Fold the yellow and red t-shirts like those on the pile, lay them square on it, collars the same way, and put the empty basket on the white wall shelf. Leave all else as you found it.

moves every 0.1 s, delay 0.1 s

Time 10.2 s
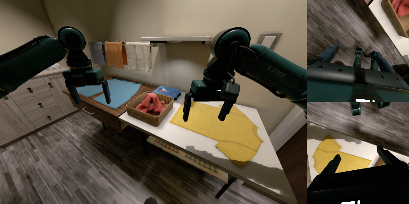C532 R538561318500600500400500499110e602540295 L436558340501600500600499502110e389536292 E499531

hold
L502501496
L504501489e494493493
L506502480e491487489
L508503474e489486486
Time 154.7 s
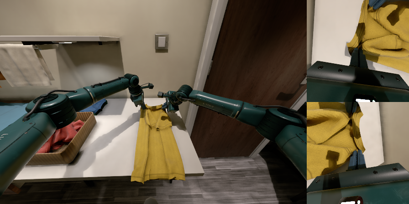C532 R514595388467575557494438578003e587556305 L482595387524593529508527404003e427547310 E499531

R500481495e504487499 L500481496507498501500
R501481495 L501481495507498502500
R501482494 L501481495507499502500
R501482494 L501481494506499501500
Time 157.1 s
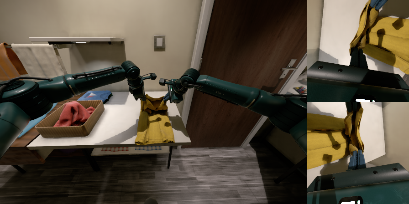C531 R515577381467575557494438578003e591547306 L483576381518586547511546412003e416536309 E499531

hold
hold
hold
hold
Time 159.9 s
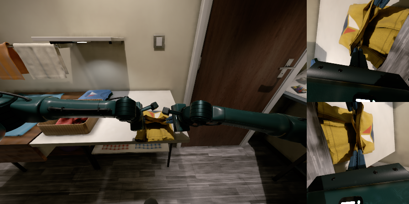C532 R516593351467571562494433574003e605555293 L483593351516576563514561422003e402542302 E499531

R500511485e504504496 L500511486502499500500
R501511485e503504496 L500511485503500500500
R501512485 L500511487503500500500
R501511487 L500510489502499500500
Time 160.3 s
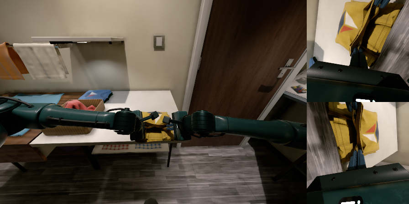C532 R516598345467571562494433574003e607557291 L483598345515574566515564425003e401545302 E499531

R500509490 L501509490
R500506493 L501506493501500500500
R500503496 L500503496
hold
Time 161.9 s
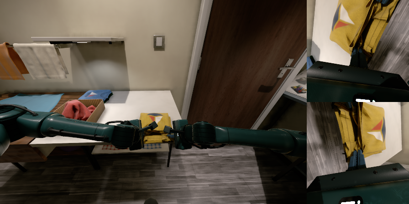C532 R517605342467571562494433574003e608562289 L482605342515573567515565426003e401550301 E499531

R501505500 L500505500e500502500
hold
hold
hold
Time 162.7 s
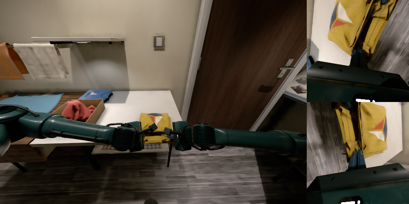C532 R517607342467571562494433574003e608563289 L482607342515573567515565426003e401550301 E499531

R500501494 L500500494
R501501493 L500500493
R501501492 L500500492
R500501492 L500500492
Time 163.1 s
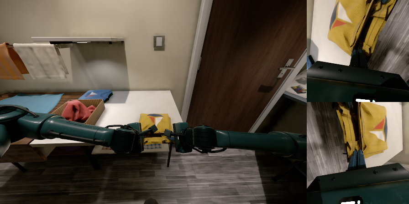C532 R517607339467571562494433574003e608563288 L482607339515573567515565426003e401551301 E499531

R500500492 L500500492
R500500492 L500500492
R500500492 L500500493
R500500493 L500500494
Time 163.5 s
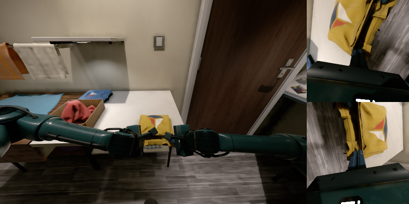C532 R517607336467571562494433574003e609563287 L482607336515573567515565426003e401551301 E499531

R500500495 L500500495
R500501496 L501500496
hold
hold
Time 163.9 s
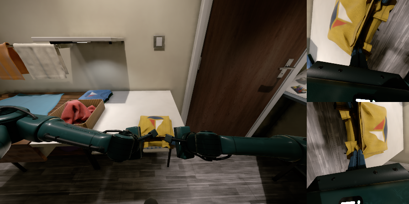C532 R517607334467571562494433574003e609564287 L482607334515573567515565426003e401551301 E499531

hold
hold
hold
R500500500
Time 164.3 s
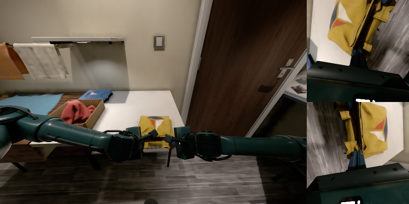C532 R517607334467571562494433574003e609564287 L482607334515573567515565426003e401551301 E499531

hold
R500499500 L500499499
R500498499 L500498498
R500497498 L500497498
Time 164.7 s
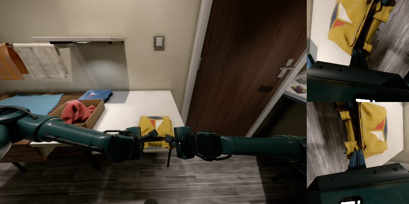C532 R517606334467571562494433574003e609564287 L482607333515573567515565426003e401551301 E499531

R500497497 L499497498
R500497498 L499497498
hold
hold
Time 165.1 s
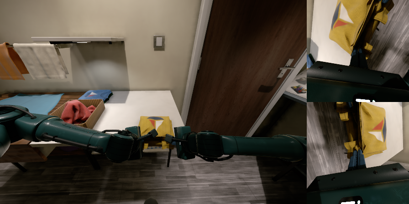C532 R517605333467571562494433574003e609563287 L482605333515573567515565426003e401551301 E499531

hold
hold
hold
hold
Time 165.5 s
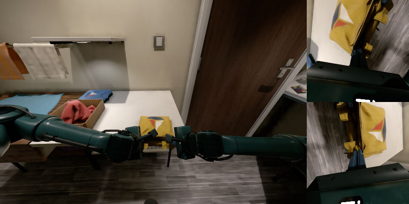C532 R517605333467571562494433574003e609563287 L482605333515573567515565426003e401551301 E499531

R500500500500500500514 L500500500500500500514
R500500500500500500510 L500500500500500500511
hold
hold
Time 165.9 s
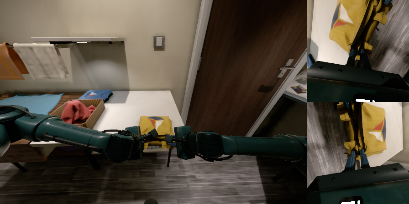C532 R517605333467571562494433574013e609563287 L482605333515573567515565426014e401551301 E499531

hold
hold
hold
hold
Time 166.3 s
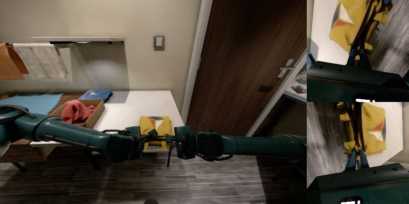C532 R517605333467571562494433574013e609563287 L482605333515573567515565426014e401551301 E499531

R501498498 L500498498
R502496495 L499496495
R503494493 L499493493
R504493492 L498492492
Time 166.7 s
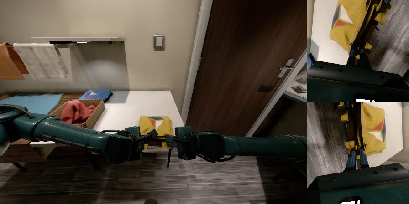C532 R518604331467571562494433574013e610563286 L482604331515573567515565426014e400550301 E499531

R504492492e505492497 L498492492
R503493493 L498493493
R502494494 L499494494
R502496495 L499496496
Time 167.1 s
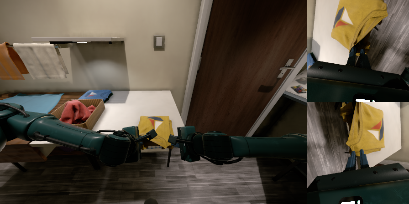C532 R519601328467571562494433574013e612560285 L481601328515573567515565426014e400549301 E499531

L500498498
L500499499
hold
hold
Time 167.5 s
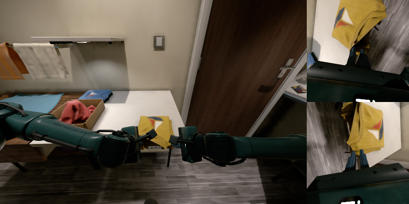C532 R519600327467571562494433574013e612560285 L481600327515573567515565426014e400548301 E499531

hold
hold
hold
hold
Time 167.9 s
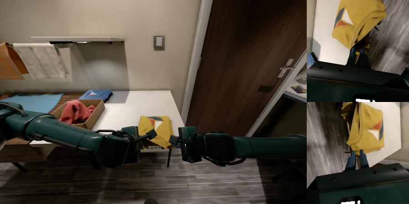C532 R519600327467571562494433574013e612560285 L481600327515573567515565426014e400548301 E499531

B494501500
B481502500
R500499499 B465504501
B453505501
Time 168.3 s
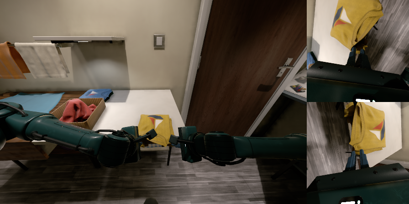C532 R519600327467571562494433574013e612559286 L481600327515573567515565426014e400548302 E499531

B448506501
B451505501
B460504501
B475503501
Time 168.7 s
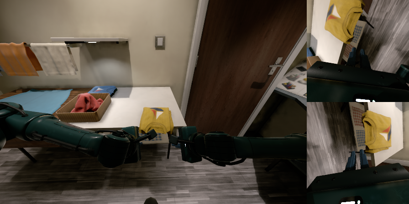C531 R519600327467571562494433574013e613560287 L481600327515573567515565426014e400548303 E499531

hold
hold
hold
hold
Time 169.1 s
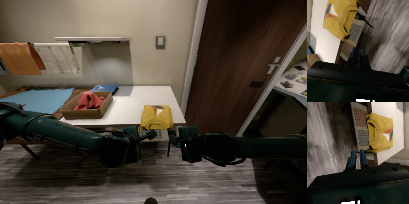C532 R519600327467571562494433574013e612560284 L481600327515573567515565426014e400548300 E499531

hold
hold
hold
hold
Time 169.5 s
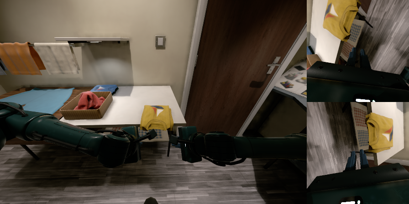C532 R519600327467571562494433574013e612560285 L481600327515573567515565426014e400548301 E499531

hold
R500500501502501499504 L499500502502502501503
R500500502503503498509 L498500504504505502508
R500501503505504497500 L497500505506507503500
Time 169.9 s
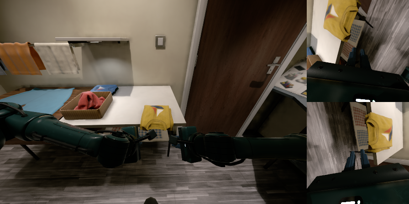C532 R519600328468570564494432573021e612560285 L481600328515572568513567427014e399548300 E499531

R500502505506505497506 L497501506507509503514
R500502505506506496500 L497501507507509503500
R500502506507506496505 L496502508507509503519
R500502506507505496500 L496502507508509503500
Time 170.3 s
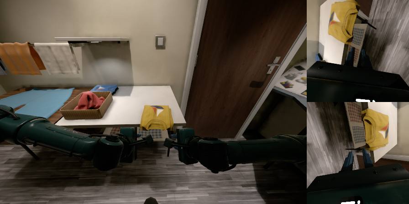C532 R519601329477566571496426567032e608562289 L479600330521566572501574433024e396548298 E499531

R500502505506505497505e486504510 L496502507508509504510
R498503505506506497500e483488518 L496502507507510504500
R498503506506506497506e479472523 L496503508507510503505
R498504506506505496500e474459526 L496503508508509503500
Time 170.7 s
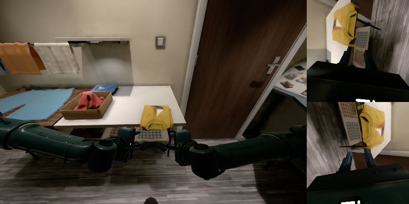C532 R519602332486560579497420560042e602563294 L478601334529559576488580442043e391549295 E499531

R501504506506506496505e468456525 L496503507508509503506
R502504507506508497500e470473520 L496503507507509501500
R501503508506509498505e472493515 L496504507506509499505
R500505508506510498500 L496505508505509498500
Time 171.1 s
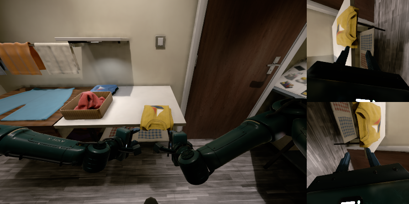C532 R519603335497552585499415552053e590548304 L476603337537551577478586453054e386550290 E499531

R499506508505511499505 L495505508505508497505
R498507508505511499500e473504511 L495506508505508497500
R498508508505511499505e469498511 L496507507505509497504
R499507509506511499500 L496506507505509497500
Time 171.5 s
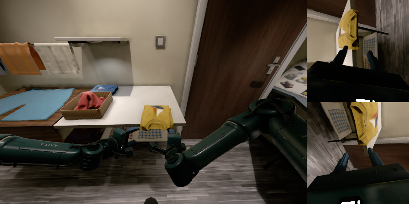C532 R518605338511544589505410544063e580550308 L474605340549544575476590463063e380553284 E499531

R499507508505510499500e472499507 L496506506504507497503
R499506506503508500500e477493506 L497505506503506498500
R499503505503505500500e483495503 L497504504502504499500e497504495
R500502503 L498503502501502499500
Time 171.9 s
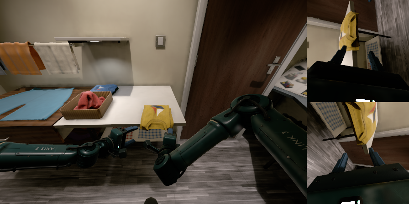C532 R518607341523539589510408537064e568549312 L473607343558538572476592470067e377556280 E499531

R500501501500501500505
hold
hold
R500500500500500500497
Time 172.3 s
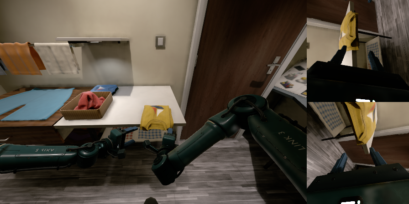C532 R518608342525538589510407536069e566549312 L472608343559538572477593471067e376557279 E499531

hold
hold
hold
R500501503501500499504e497496501 L502501503501500500504
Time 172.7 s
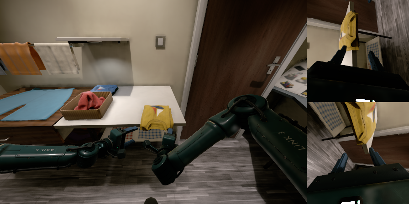C532 R518608342525538589510407536066e566549312 L472608343559537572477593471067e376557279 E499531

R501502506501499499511e495494501 L504502506501500500511
R501503510502499499500e495493501 L505504509
R501504512502499500509e496493501 L506504511501500499507
R501505513502499500500 L507505512501499499500
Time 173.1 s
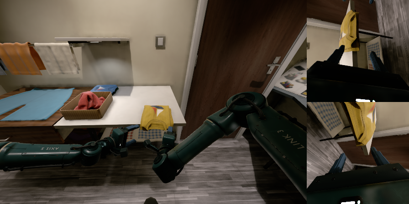C532 R518609345524535590509406534081e564548312 L474609346559537572477593472082e378558281 E499531

R502504513502499500507 L507504512501499499506
R502504512502499499500 L508504512501500499500
R502503513502499499507 L507504512501500499507
R501503513503499500500 L507502512501499499500
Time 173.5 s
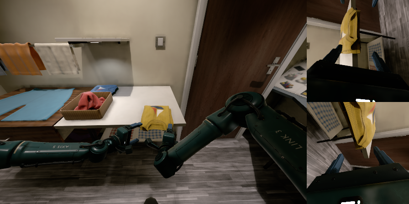C532 R519611350523533592508405532095e564547312 L477612351559535573478594473095e381562284 E499531

R502502513503499500500 L507501512501499499500
R502501513 L507501513
R503500515 L508501513
R503500516 L509500514
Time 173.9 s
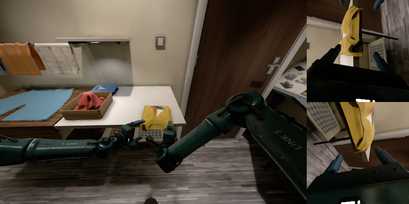C532 R520612356522530593507405529098e564548312 L480612357559533574480594474098e385564287 E499531

R503500517500500500505 L509500515501500500505
R504500518 L509500516
R504500519 L510500516
R504501518500499500497 L510499516
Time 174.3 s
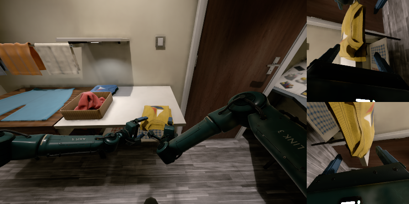C532 R522612364522530593507404529103e566547312 L484612363559532574480595475103e390565291 E499531

R504500517 L509500514
R504500514 L507501512
R503500512 L506500510
R501500508 L504500507499500500503
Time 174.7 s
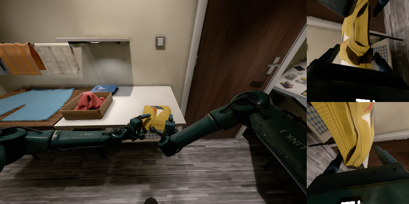C532 R523612370522530593507404529100e567547312 L488612369559532574480595475103e395565295 E499531

R500499505 L503499504
R500494500 L501495500500500500500e502492504
R499490495500500500503e500491500 L501490496500500500492e498489502
R498489490 L499489491e495490499
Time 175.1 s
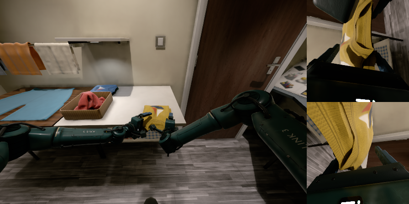C532 R524610372522530593507404529101e568546312 L489610370559533574480595475106e396563297 E499531

R497491488500500500488 L498491488500500500486
R497493489 L498493489
R497492492500501500480 L497492492500500500488
R497491495 L497491495
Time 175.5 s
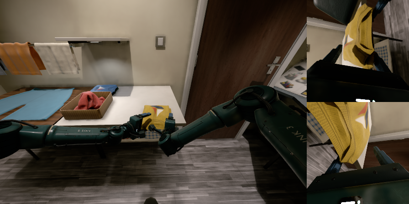C532 R522606367522530593507405529087e568542312 L488606366559533574480595474086e394559296 E499531

R497491497500500500490 L498491497500500500491
R499492498 L499492499
R500493499 L500494499
L500496500
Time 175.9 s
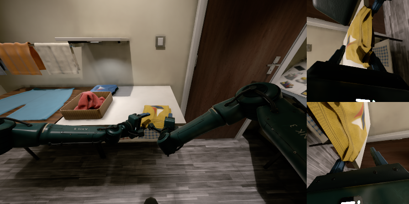C532 R521603366522530593507405529072e568540311 L488603364559533574480594474073e392557295 E499531

hold
hold
hold
hold
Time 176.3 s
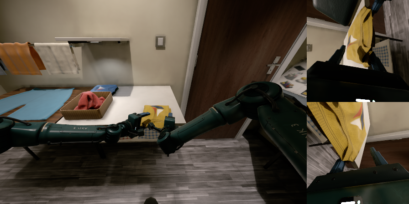C532 R521602366522530593507405529072e568540311 L488602364559533574480594474073e392556295 E499531

hold
hold
hold
R499501500500500500488 L500501500500500500488
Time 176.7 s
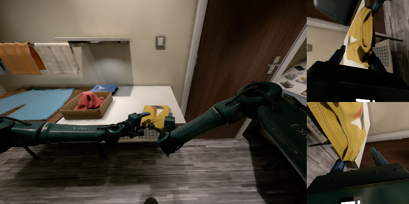C532 R521602366522530593507405529072e568540311 L488602364559533574480595474073e392556295 E499531

R499503499500500500476 L500503499500500500476
R499505499 L499505499
R499506498500500499478 L499506499500500500476
R499506498 L499507498
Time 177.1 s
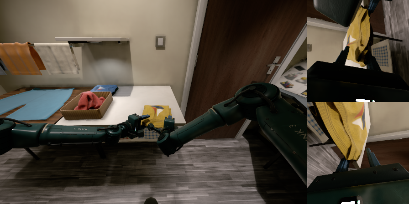C532 R521604365522530593507405529045e567540311 L487604364559533574480594474047e392557295 E499531

R500507498500500500486 L499507498500500500484
R500507498 L498506498
R500506498500500500490 L498505498500500500490
R499505499 L499505498
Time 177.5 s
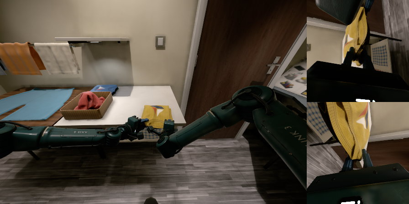C532 R521606364522530593507405529022e566543312 L487606363559533574480594474022e392559294 E499531

R499505499500500500491 L499506499500500500491
R500505498500500500491 L499506499500500500491
R500505498500500500495 L499504499500500500495
R500505498500500500495 L499502499500500500495
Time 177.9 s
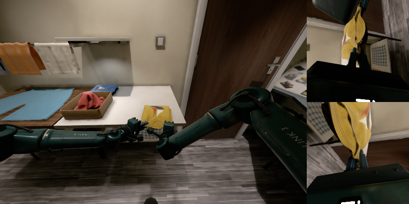C532 R521608364522529593507404528009e566544312 L486609363559533574480595475009e391561294 E499531

hold
L500502500
hold
hold
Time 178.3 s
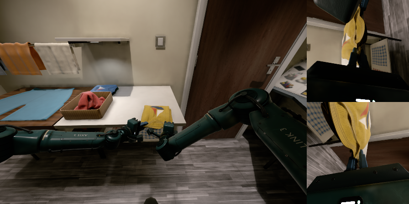C531 R521608364523527593507404526009e565545312 L486609363559532574480595475008e391562293 E499531

hold
R500497500 L500495502
R500490501 L500487504
R500482504498501500500 L500479507500501500500
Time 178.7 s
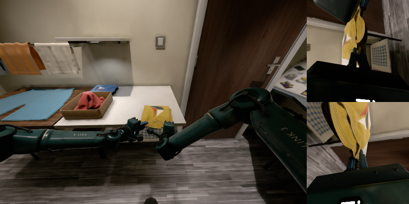C532 R521607364523528593507404528009e566544312 L486607363559532574480595475008e391561293 E499531

R500474507 L500475508500502500500e501477504
R500472508 L500474508500501500500
R500473509501499500500 L501474508500499500500
R500474511501497500500 L501474508500497500500
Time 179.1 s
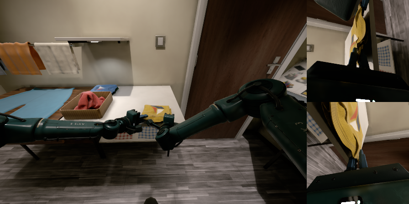C532 R521597367523530593507404529008e568538311 L486597366560532573480595475008e391552295 E499531

R501474513501496500500e509480494 L502474509501496501500
R501474514501496500500 L502474509501496501500
R501474514501496500500 L502474509501496500500
R502474515501496500500 L502474509501496500500
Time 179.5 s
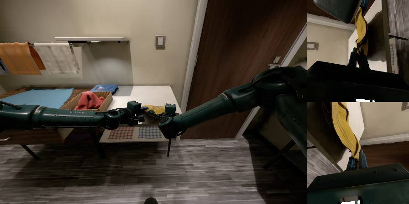C532 R521585372518528594506404528008e572530309 L487585370556532577480595474008e393543296 E499531

R503475515501496500500 L503475508500496500500e509477503
R504477513500496500500 L504477507500496500500e510478503
R504478512500495500500 L505478506501495500500e511481503
R505479511501492500500 L507480505501492500500
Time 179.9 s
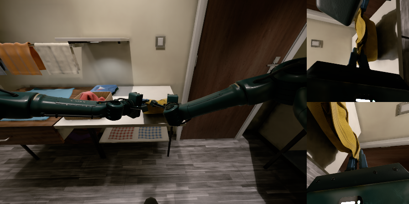C532 R522575378513528595504404528008e577524306 L488576373551532580482595474008e397534297 E499531

R507479510501489501500 L509479503501490500500
R508480510501488501500 L511479500500488500500
R508481510501488500500 L512480498500488500500
R509481510501488500500 L513481496500488500500
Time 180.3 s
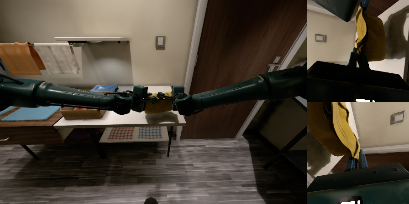C532 R525567383498527596500404527008e586520300 L492566374538531587486595472008e404527300 E499531

R509481510501488500500e528504485 L514482495501488500500
R509482509501488500500e528511486 L516482494501488500500
R510484509500488500500e526512486 L517484494500488500500
R509486508500488500500e522511487 L517486494500488500500
